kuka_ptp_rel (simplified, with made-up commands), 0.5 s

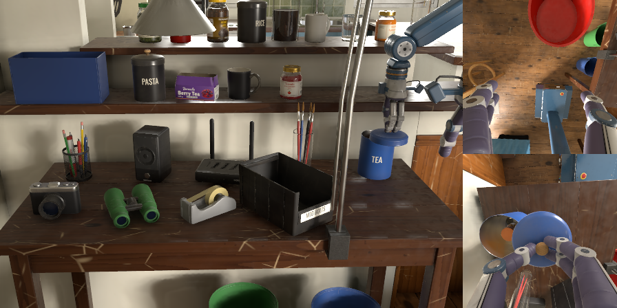R joints 148 44 91 -44 -57 -89, 520 -468 192, 0 0 -100, 0 100 0, 10, tips 0 -13 145, 12 14 146, -12 14 146. L joints 135 0 52 0 -82 90, 661 225 360, 0 0 -100, 0 -100 0, 126, tips 0 75 145, 12 -74 147, -12 -74 147. Torso joints 665. Camera 1039 875 642, -3 -93 -37, -100 3 0

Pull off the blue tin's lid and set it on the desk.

R: PTP_REL {A1 -7.62, A2 -7.30, A3 6.06, A4 3.71, A5 12.51, A6 5.06}
R: GRIP(0.0)
L: PTP_REL {A1 0.06, A2 -0.07, A3 0.06, A4 0.02, A5 0.01, A6 0.04}
